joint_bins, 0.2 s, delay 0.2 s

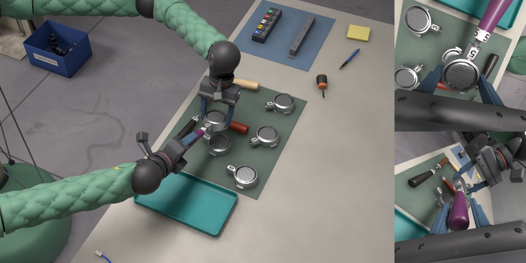R joints 94 20 -104 80 -14 32 32, 889 202 163, -1 94 -35, 37 32 87, 39. L joints 72 47 -59 85 86 -98 136, 887 348 124, 0 -21 -98, -98 -19 4, 69. Torso joints 620. Camera 1434 -529 1291, -37 53 -77, 84 54 -3

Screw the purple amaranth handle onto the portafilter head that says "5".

118 129 143 127 104 134 52 91 128 128 128 128 128 128 128 137 128
